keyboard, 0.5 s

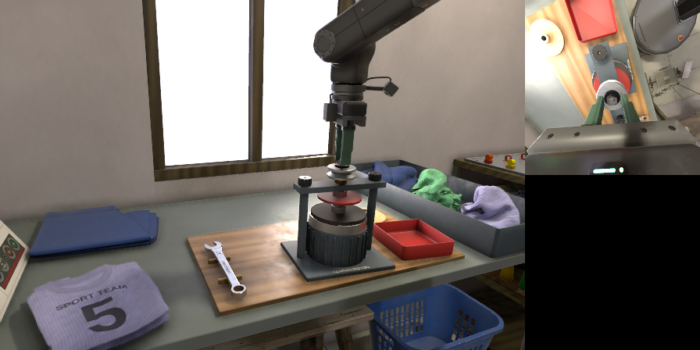R 176 172 754, 0 100 0, 9 0 -100, 31. Base. Camera 423, 0 28 96, 100 -2 0

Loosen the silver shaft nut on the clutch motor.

> e56
